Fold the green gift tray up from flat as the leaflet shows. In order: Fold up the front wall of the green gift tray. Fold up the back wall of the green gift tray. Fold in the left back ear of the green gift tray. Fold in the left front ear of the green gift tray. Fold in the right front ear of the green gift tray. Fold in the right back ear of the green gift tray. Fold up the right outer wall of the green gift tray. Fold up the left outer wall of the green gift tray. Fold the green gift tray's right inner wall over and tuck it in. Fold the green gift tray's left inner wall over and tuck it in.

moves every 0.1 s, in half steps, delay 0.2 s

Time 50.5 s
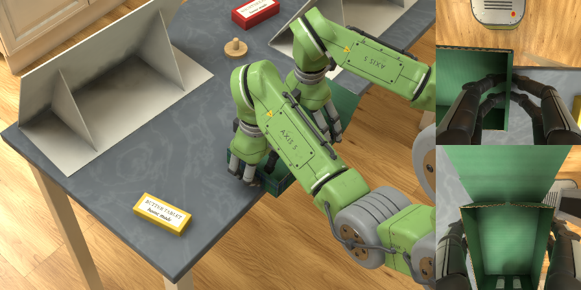C551 R541742452500600500575500434126t519423645i518576646m482575646r482419643e611690422 L514745422500600500434500425000t518508643i518493643m482492642r482507643e556691359

L500504498t500488495i500518492m500515494r500481491
L500504498t500490496i500515493m500512495r500483492
L502504498t500492496i500513494m500510496r500485493
L502504498i500512495m500509496r500487494
L502508498t500493496i500511495m500508496r500488494
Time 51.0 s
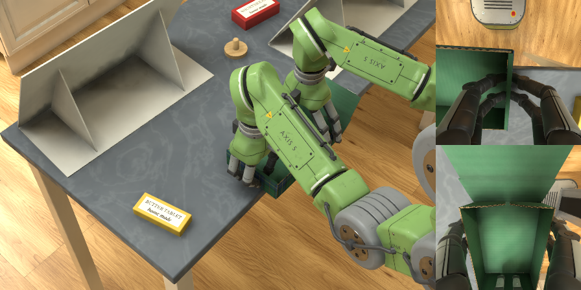C551 R541742452500600500575500434126t519423645i518576646m482575646r482419643e611690422 L514745422500600500434500425001t518509644i518492644m482491644r482508644e556691358

L502510498t500493497i500510496m500507497r500489495
L502510498t500494497i500509496
L502512498m500507498r500490496
L502514498t500494498m500506498
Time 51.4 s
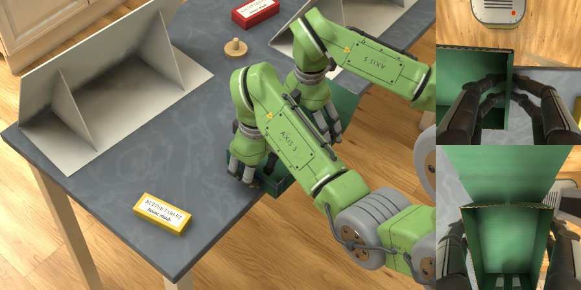C551 R541742452500600500575500434126t519424645i518575646m482575646r482419643e611690422 L513746422500600500434500425001t518509644i518492644m482490643r482508644e556691358

hold
Li500508497r500491496
hold
Lt500495498
R500498500t500501500m500499500
R500492500t500501500i500499500m500499500
R500474500t500499499i500501499m500501499r500499499
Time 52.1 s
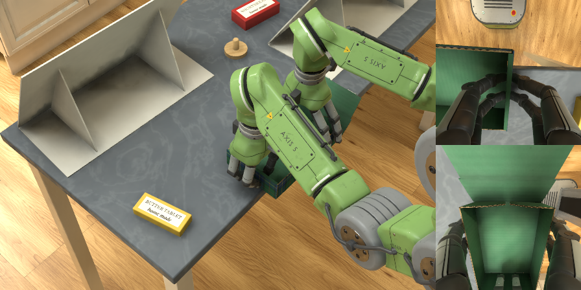C551 R541742452500600500575500433126t519424645i518575646m482574646r482419643e611690423 L513746423500600500434500425002t518509644i518492644m482490643r482508644e556691359

R500444500t500498499i500502499m500503499r500498499
R500440500t500497499i500503499m500504499r500497498
R500466500t500493496i500508495m500509495r500493495
Rr500495496 Lr500492497
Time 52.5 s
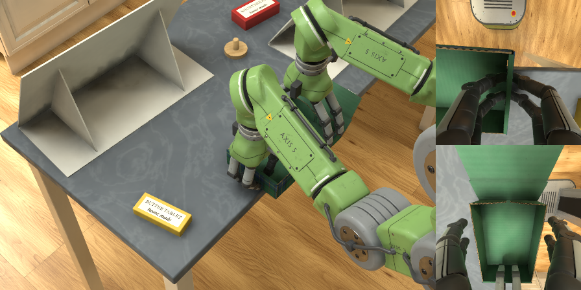C551 R541734452500600500575500434126t519422644i518576645m482576646r482418642e611688423 L513747422500600500434500425002t518509644i518491644m482489644r482508644e556692359

R503498497r500499499 Li500508497
Rr500502501
Rt500505503i500501500m500498501r500500501
R505492505498512500500t500512506i500494504m500492505r500505503
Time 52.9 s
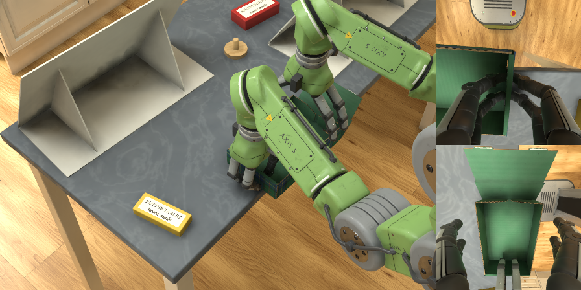C551 R541731452500600500575500434126t519416641i518583641m482583641r482414639e610686423 L513747422500600500434500425002t518509644i518491644m482489644r482508644e556692358

R513484513498528500500t500512505i500489506m500487505r500510506
R521478520496534499500t500509503i500488505m500487504r500512506 Lt500494497
R524472523496536499500i500489503m500489502r500511505
R526472525496536501500i500490501m500489500r500510502
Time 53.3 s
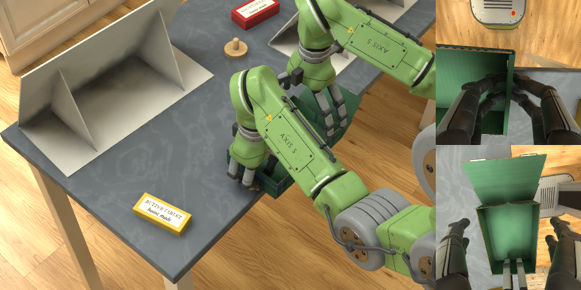C551 R543729454500600499565499424126t519428646i518577645m482574646r482421643e611686423 L513747422500600500434500425002t518509644i518491644m482489644r482508644e556692358

R530476526498538498500t500502500i500488500m500488500r500511501e512482508 Le498502502
R533482528498538498500t500504500i500488500m500488500r500512500e513480505 Le498504502
R536488525496536499500t500509500i500489500m500488500r500511500e517484504 Le498504502
R538494524496536499500t500510500i500488500m500488500r500511500
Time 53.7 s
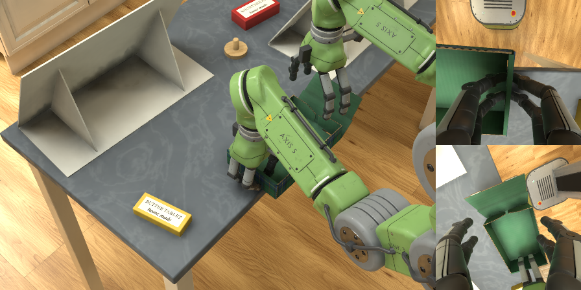C551 R548724460499600496541497409114t519432647i518561647m482559647r482435647e613683425 L514747422500600500434500425002t518509644i518491644m482489644r482507644e556692358

R538496524498536498500t500509500i500488500m500488500r500512500
R540496524498536498500t500508500i500488500m500488500r500511500
R540498524496536499500t500508500i500488500m500488500r500511500
R542500523496536499500t500509500i500488500m500488500r500512500
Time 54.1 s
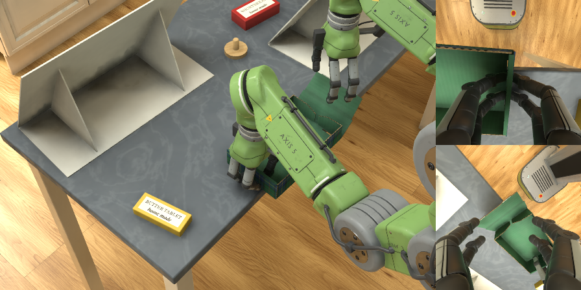C551 R557722466498600494514494401087t519444647i518547647m482544647r482450647e617682425 L513747422500600500434500425002t518509644i518491644m482489644r482507644e556693358

R540502524498536498500t500510500i500488500m500488500r500512500
R538504522498538498500t500510500i500488500m500488500r500512500
R538510522496538499500t500510500i500488500m500495500r500512500
R536514523496536501500t500511500i500495500m500495500r500512500
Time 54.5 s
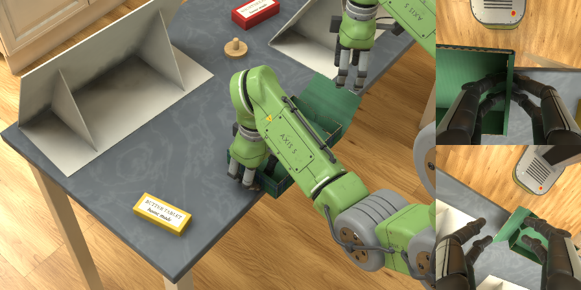C551 R565723471496600491485491401061t519456647i518533647m482530647r482464647e620683425 L514747422500600500434500425002t518509644i518491644m482489644r482508644e556693358

R534518523498536500500t500512500i500495500m500496500r500506500
R530526522498536498500t500513500r500505500
R525532519496536499500t500503499i500494499m500495499r500506499
R517538513498536498500t500502500i500499500m500499500r500501500
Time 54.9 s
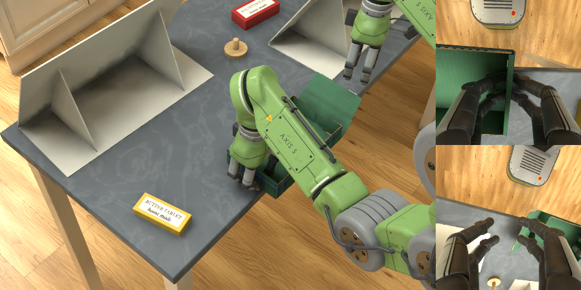C551 R573726477493599490458488410038t519470647i518524647m482523647r482475647e623686426 L514747422500600500434500425002t518509644i518491644m482489644r482508644e556693358

R510542506498536498500t500503499i500498499m500498499r500502499
R504536501498526500500t500512497i500488496m500488496r500512496
R502526498t500503500i500501500m500502500r500499500
R491514486r500496501
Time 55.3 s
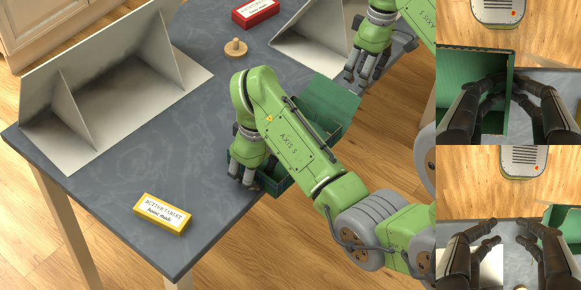C551 R576735480491599489436486425028t519476646i518520646m482520646r482479646e625692426 L514747422500600500434500425002t518509644i518491644m482489644r482507644e556693358

R475504469i500507502m500507502
R465496463503500497500
R464488465505500495500
R459482470507500494500
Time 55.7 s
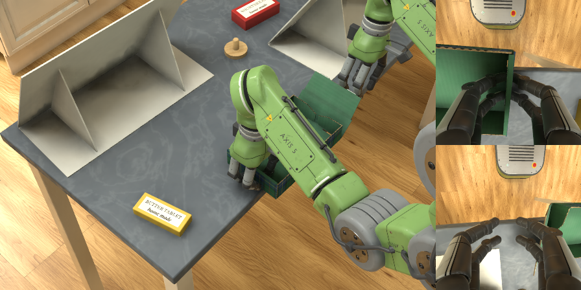C551 R572738476491599490434486426027t519478647i518521646m482521646r482478646e625695424 L514747422500600500434500425002t518509644i518491644m482489644r482508644e556693358

R456480475509500494500
R454482477510500492500
R452484478510500492500
R452484478507500494500
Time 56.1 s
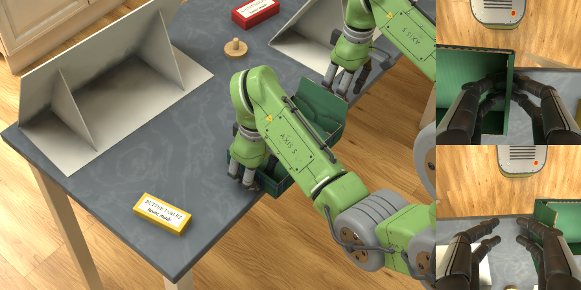C551 R563735470496600496433495426028t519478647i518522646m482521646r482478646e622694424 L514747422500600500434500425002t518509644i518491644m482489644r482508644e556693358

R454482476
R461490472
R471500470m500502501 Li500507497
R480510474 Lm500507497
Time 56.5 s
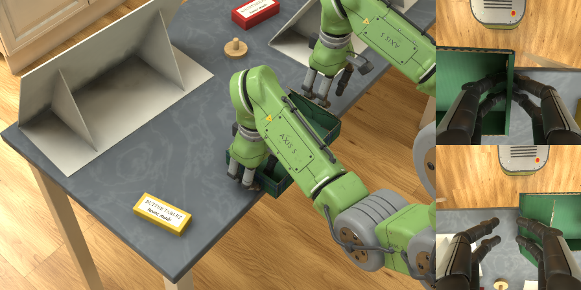C551 R552731465500600501433500426027t519478647i518521646m482521646r482478646e615692425 L513747422500600500434500425002t518509644i518491644m482490644r482508644e556693358

R485516481 Li500507498
R493524487i500502501m500504501
R499532494
R502534498
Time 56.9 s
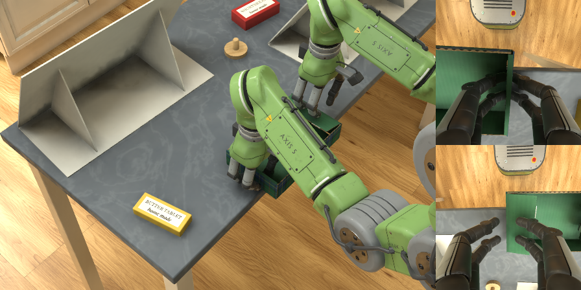C551 R548734460500600500433500426027t519478647i518521646m482520646r482478646e613693425 L513747422500600500434500425002t518509644i518491644m482490644r482508644e556693358

R500532498i500502501
R500528498m500499500
R502524498
R502516500
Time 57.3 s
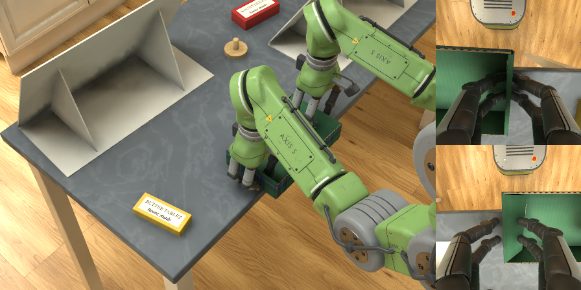C551 R547741460500600500433500426029t519478647i518523647m482523647r482478646e613695424 L513747422500600500434500425002t518509644i518491645m482490644r482508644e556693358

hold
hold
Rt500501500i500499499
Rt500505500r500504501
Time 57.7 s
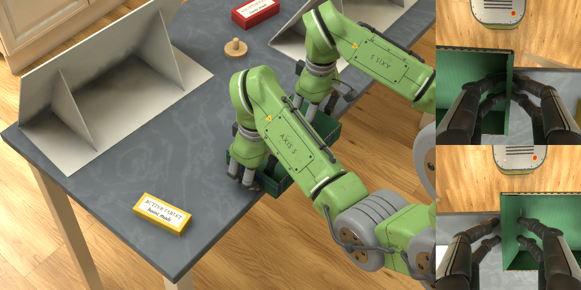C551 R547744460500600500433500426030t519478647i518523647m482523647r482478646e614697424 L513747422500600500434500425002t518509644i518491645m482490644r482508644e556693358

hold
Rt500505500r500505500
Rt500505500r500506500
Rt500503500r500506500
Rt500508497i500488497m500487496r500512496
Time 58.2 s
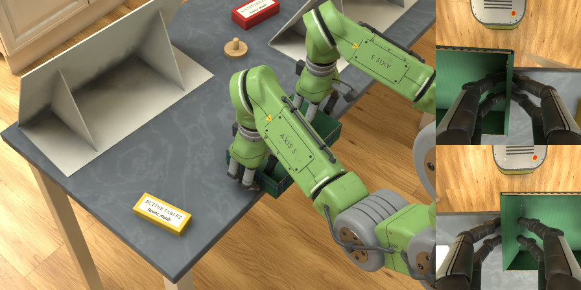C551 R547744460500600500433500426024t519483647i518524647m482523647r482482647e614697424 L513747422500600500434500425002t518509644i518491645m482490644r482508644e556693358

Rt500519490i500470487m500469486r500528485
Rt500529483i500458476m500457475r500541472
Rt500528483i500465479r500540471
Rt500524485i500474484m500473483r500536474 Lm500505498r500490496
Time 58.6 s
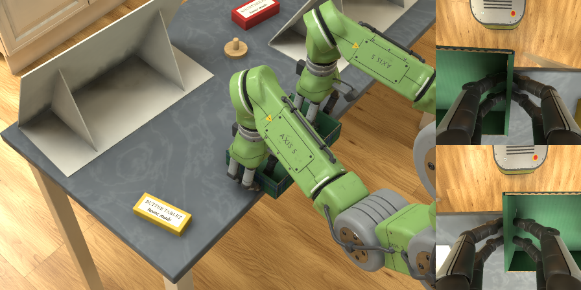C551 R547744460500600500433500426008t519489645i518513643m482512643r482488645e614697424 L513747422500600499434500425002t518510644i518492644m482490644r482508644e556693358

Ri500475485m500474484r500535475
hold
hold
Rt500521488i500477488m500477487r500532479
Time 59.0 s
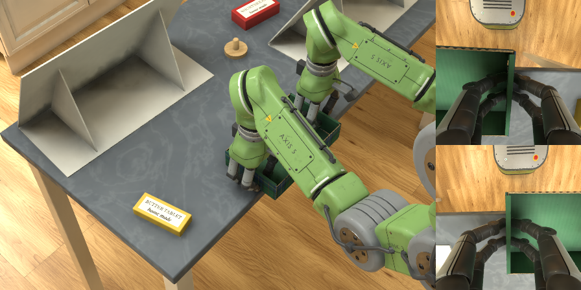C551 R548744460500600501433501426000t519492643i518508641m482507641r482491643e614697424 L513747422500600499434499425002t518510644i518492644m482491644r482509645e556693358

R502500498t500516492i500484493m500484492r500526485
R502502500t500512494i500489496m500488495r500522489
R502504500t500510495i500492497m500491497r500518491
R500504498t500508496i500494498m500494498r500516492
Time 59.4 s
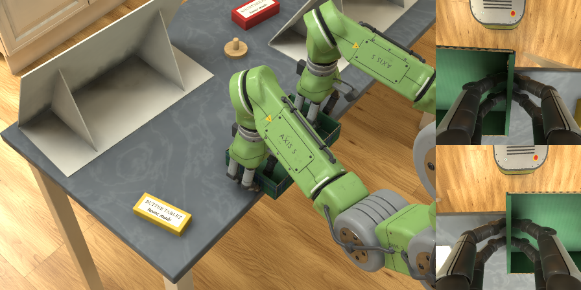C551 R548745460500600500433500426001t519492643i518509642m482508642r482491644e614697424 L513747422500600499434500425002t518510644i518492644m482491644r482509645e556693358

R500504498t500507496i500496498m500495498r500514493
R500506498t500506497i500497499m500496499r500513494
R500506498r500512494
R499508496t500505498i500497499m500497499r500511495
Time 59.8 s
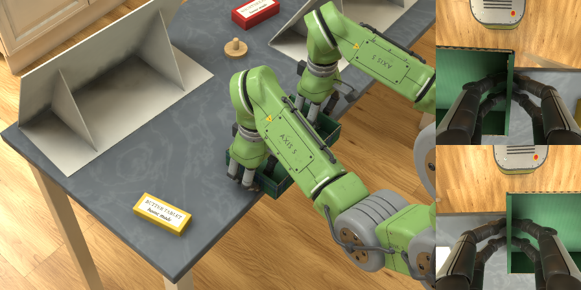C551 R548745461500600500433500426002t519492643i518510643m482509643r482492644e614697424 L513747422500600500434500425002t518510644i518492645m482491644r482509645e556693358

R499510496i500498500r500510495 L502500502
R499512496t500504499
Rr500509496
hold
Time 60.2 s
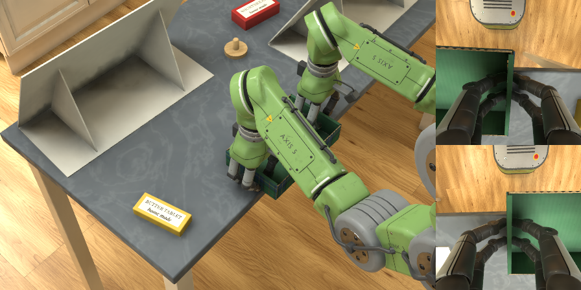C551 R548746461500600501433500426002t519493643i518511643m482510643r482492643e614697424 L513747422500600500434500425002t518510644i518492645m482491644r482509645e556693358

Ri500497499m500497499r500508497
hold
R499508496 L500500502
R495500503 L493498508
R485494514500500500500 L485496514
R471494525t499503498r500507497 L471494527500500500500
R460494533 L461494535
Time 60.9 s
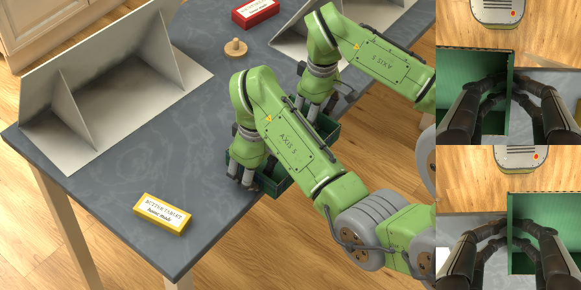C551 R548746461500600501433500426003t519493643i518511643m482511643r482492643e614697424 L513747422500600500434500425002t518510644i518492645m482491644r482509645e555692359

R459496536 L457496538r500490495
R460498533r500506498 L461498537
R471500525 L473500526
R485500514 L485500516
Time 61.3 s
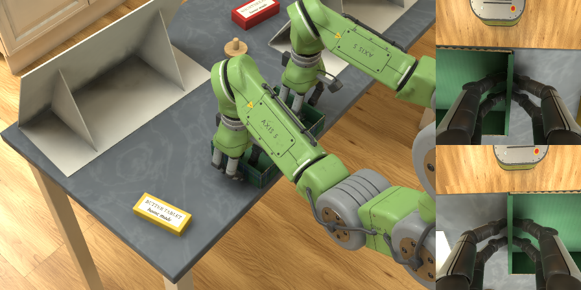C551 R540745468500600500433500426003t518493643i518512644m482511644r482493643e606694429 L504747429501600499434500425002t518510644i518492645m482490644r482509644e549689367

R495500503i500496498 L495500507
L500500500
hold
hold
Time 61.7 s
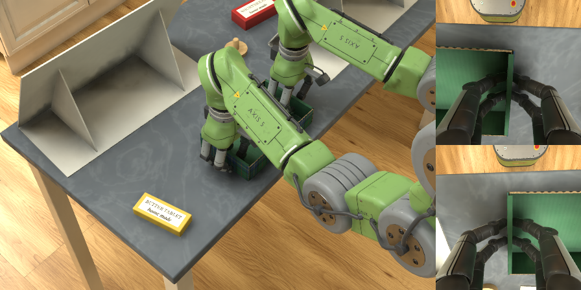C551 R535746473500600501433500426003t518493643i518512644m482511644r482492643e601692432 L500747434500600499434500425002t518510644i518492645m482490644r482508644e545688371

R498498500t500502499i500497499m500497499r500505498 L498500502t500495498i500505498m500504498r500493497
R495498503t500501500i500499500m500499500r500502500 L497500505t500498499i500502499m500501499r500497499
Rt500499500i500501500m500501500r500499500 Lt500501500i500499500m500499500r500501500
Rt500499500i500501500m500501500r500499500 L500500500t500501500i500499500m500499500r500501500
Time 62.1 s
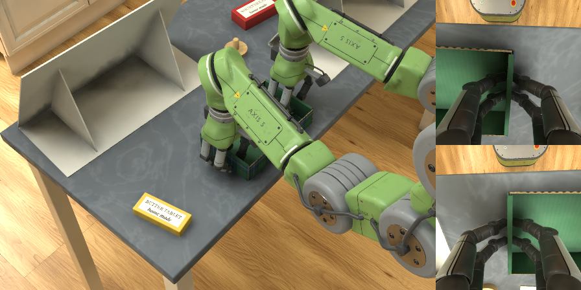C551 R535745473500600501433500426003t518492643i518512644m482511644r482492643e601692433 L500747434500600499434500425002t518510644i518492645m482490644r482509644e545687372

R500498498t500498500i500502500m500502500r500498500 L500498500t500502500i500498500m500498500r500502500
Rt500498500i500503500m500503500r500498500 Lt500502500i500497500m500497500r500502500
R500494498t500493501i500507501m500507501r500492501 L502494498t500506500i500492501m500493501r500507500
R500484498t500488502i500511502m500511502r500487502 L502484498t500511501i500486501m500488502r500513501
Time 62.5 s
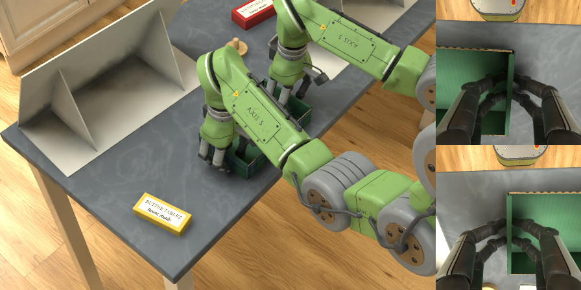C551 R534745473500600501433500426007t518490644i518513644m482512644r482490644e600692433 L499747434500600499434500425006t518512644i518490645m482489644r482511645e545687372

R502464498t500488502r500488502 L502462498t500510502i500488502
R507446496t500492502m500507502r500492502 L503442495t500507501i500492501m500493501r500508501
R525436490t500496501i500503501r500496501 L510430479t500504501i500496501m500496501r500504501
R544436484t500498501 L520430461
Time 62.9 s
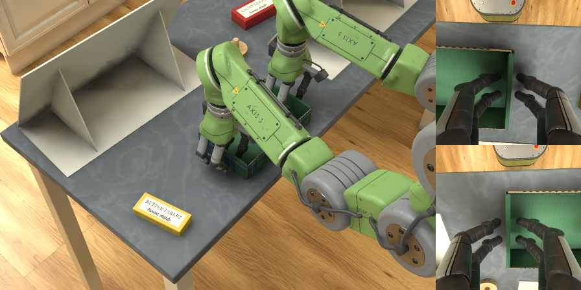C551 R534742473499600501433500426028t518479646i518523645m482522645r482479645e600691433 L499743434500600500434500425028t518522646i518478646m482478646r482522645e545686372

R565448477r500498500 L530444442
R576466473t500499500 L537462428i500499500
R567480477 L533476435m500499500r500501500
R547486483 L523486454
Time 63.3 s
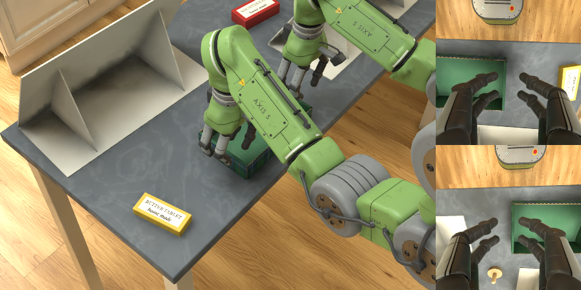C551 R542729470499600501433500426035t518475647i518525646m482525647r482475646e606689430 L503729427499600500434500425035t518526646i518475647m482475646r482525646e548684366

R523494493 L511494477
Re507484494 L503500493
R500502502e502486500
Re503490497 Le498506502
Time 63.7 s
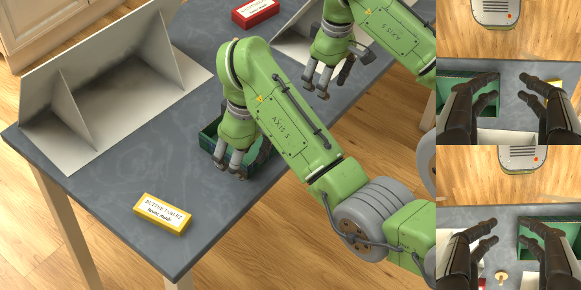C551 R553725466499600501433500426035t518474647i518526646m482525647r482474646e614689426 L508725416499600500434500425036t518526646i518474647m482474646r482526646e554684358

hold
hold
hold
hold
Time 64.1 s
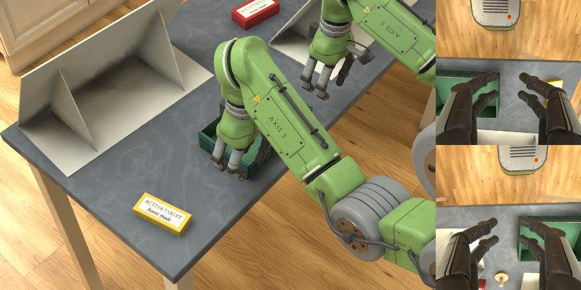C551 R553725467500600501433500426035t518474647i518526646m482525647r482474646e614687426 L508726417500600500434500425036t518526646i518474647m482474646r482526646e554684358

hold
hold
hold
hold
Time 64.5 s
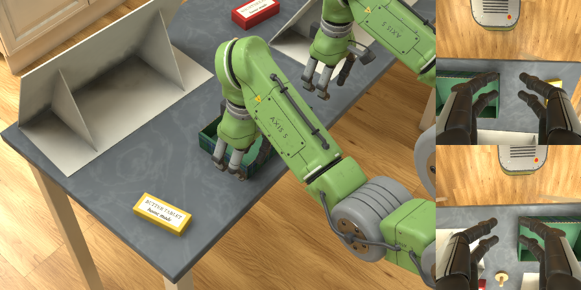C551 R553725466500600501433500426035t518474647i518526646m482525647r482474646e614687426 L508726417500600500434500425036t518526646i518474647m482474646r482526646e554684358

hold
hold
hold
hold
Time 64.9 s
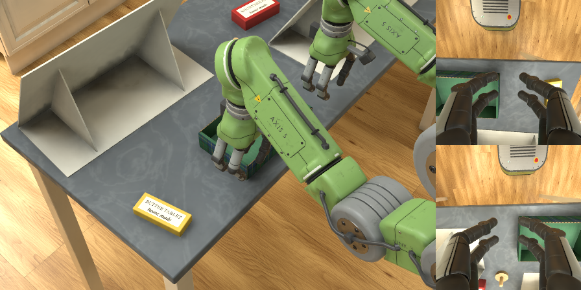C551 R553725466500600501433500426035t518474647i518526646m482525647r482474646e614687426 L508726417500600500434500425036t518526646i518474647m482474646r482526646e554684358

hold
hold
hold
hold
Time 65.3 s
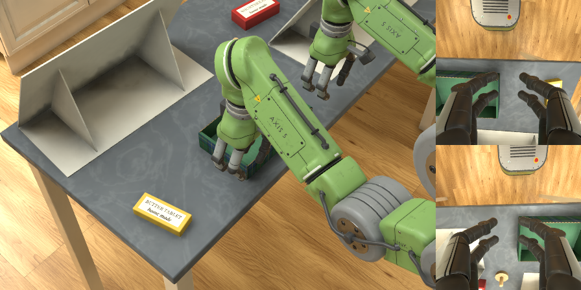C551 R553725466500600501433500426035t518474647i518526646m482525647r482474646e614687426 L508726417500600499434500425036t518526646i518474647m482474646r482526646e554684358

hold
hold
hold
hold
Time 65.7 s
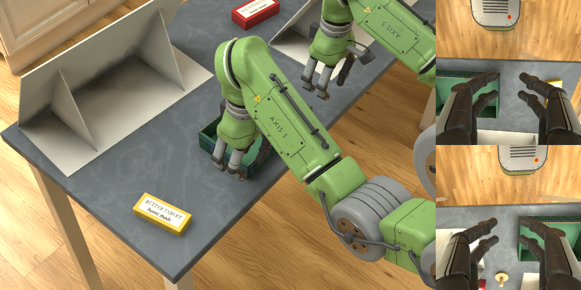C551 R553725466500600501433500426035t518474647i518526646m482525647r482474646e614687426 L508726417500600499434500425036t518526646i518474647m482474646r482526646e554684358

done
